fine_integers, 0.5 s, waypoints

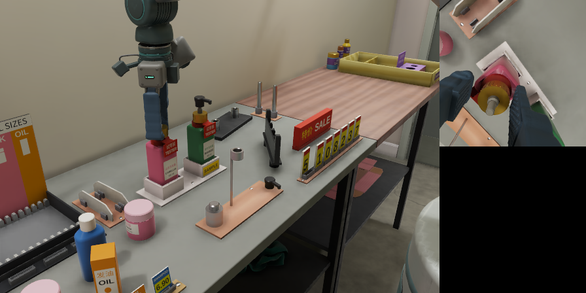R 699 22 153, 1 0 -100, 63 -78 1, 47. Camera 79 508 474, 61 -66 -43, -74 -67 -1
69890,2242,15311,29576,10483,137,4664

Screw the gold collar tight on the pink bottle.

70288,4085,15319,20099,24072,157,4664
